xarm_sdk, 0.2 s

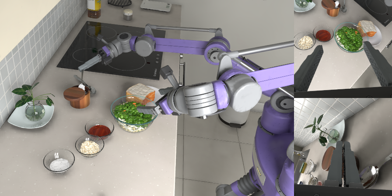R 825 -181 108, 68 67 -29, 15 -52 -84, 2. L 500 212 275, 48 -67 -57, -63 -71 30, 80. Camera 486 978 833, 3 -81 -58, -99 -10 9
right.set_servo_cartesian([825.0, -181.2, 108.4, -109.1, -27.2, -36.5])
right.set_gripper_position(25)
left.set_servo_cartesian([500.1, 212.1, 274.7, 152.2, -49.6, -19.6])
left.set_gripper_position(850)

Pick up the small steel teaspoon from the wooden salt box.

right.set_servo_cartesian([823.0, -191.6, 116.4, -108.2, -26.8, -36.9])
right.set_gripper_position(0)
left.set_servo_cartesian([500.0, 212.1, 274.7, 152.2, -49.6, -19.6])
